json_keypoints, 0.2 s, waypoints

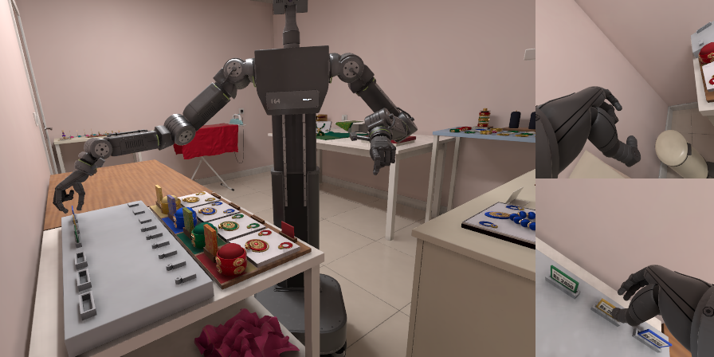R 477 -677 75, 16 8 -98, 65 -76 5, 21, tips 13 22 104, 20 56 105, 5 56 105, -8 34 56, -18 33 50. L 454 230 157, 37 -6 -93, -91 16 -37, 32, tips 13 -9 91, 13 -70 92, 6 -37 62, -8 -34 55, -18 -33 49. Base. Camera 1271 21 378, -96 -11 -27, -10 99 -5
{"right": {"points": [457.8, -685.8, 192.8, 463.7, -660.9, 73.8, 490.5, -692.5, 75.7], "thumb": [13.0, 22.1, 104.3], "index": [20.0, 56.5, 105.3], "middle": [5.1, 55.7, 105.3], "ring": [-7.9, 34.0, 55.6], "little": [-18.0, 33.0, 50.2]}, "left": {"points": [410.2, 237.6, 268.7, 430.6, 234.5, 147.7, 477.7, 226.2, 166.9], "thumb": [13.1, -9.0, 90.9], "index": [13.1, -69.8, 91.7], "middle": [5.6, -36.6, 62.5], "ring": [-8.1, -33.6, 55.4], "little": [-18.2, -32.9, 49.5]}, "base": [0.0, 0.0, 0.000]}

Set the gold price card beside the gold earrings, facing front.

{"right": {"points": [458.5, -685.2, 188.2, 464.7, -660.8, 69.2, 491.0, -691.8, 71.1], "thumb": [12.9, 22.3, 104.3], "index": [19.2, 55.9, 105.3], "middle": [5.2, 55.0, 105.3], "ring": [-7.9, 34.0, 55.7], "little": [-17.9, 33.2, 50.3]}, "left": {"points": [409.8, 237.6, 264.2, 430.4, 234.4, 143.3, 477.4, 226.1, 162.4], "thumb": [13.0, -9.1, 91.4], "index": [13.1, -69.9, 91.7], "middle": [5.6, -36.6, 62.6], "ring": [-8.2, -34.1, 55.0], "little": [-18.1, -32.9, 49.5]}, "base": [0.1, 0.0, 0.000]}
